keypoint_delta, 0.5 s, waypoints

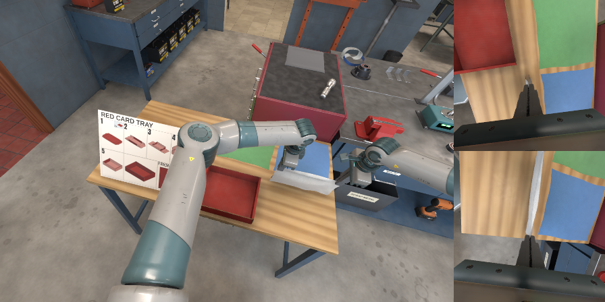R 520 711 439, 4 99 16, 25 -17 95, 2. L 287 712 499, 4 99 16, 25 -17 95, 2. Base. Camera 1650, 6 78 62, 100 -8 0

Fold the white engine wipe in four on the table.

R501499501502500507500501498 L501499502499501497501500506 B500500500
